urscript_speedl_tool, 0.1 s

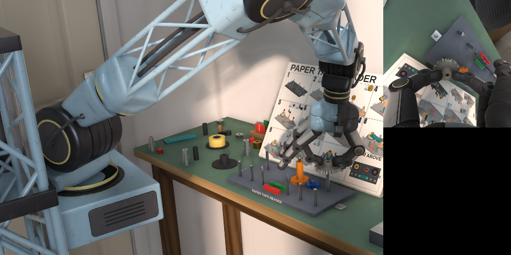R 286 533 1219, -9 98 16, -98 -11 18, 18, tips 0 -22 157, 30 110 168, 0 20 160, -30 110 168. Base. Camera 621, -3 32 95, 100 9 0

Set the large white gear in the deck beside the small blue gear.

speedl(in_tool([0.002, -0.006, 0.032, 0.00, 0.00, 0.00]), a=5)
rq_move(249)
set_thumb([0.000, 0.000, 0.000])
set_index([0.000, 0.000, 0.000])
set_middle([0.000, 0.000, 0.000])
set_ring([0.000, 0.000, 0.000])
set_base([0.000, 0.000, 0.00])
